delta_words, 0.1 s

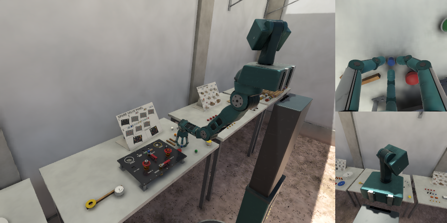R 154 872 1244, 0 100 0, -18 0 -98, 29, tips 0 -23 152, 19 11 152, -20 11 152. Base. Camera 899, 2 42 91, 100 -4 0

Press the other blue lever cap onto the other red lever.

R down 6 near 1 tipaway 0 close 8t500504500i496498500m504498500
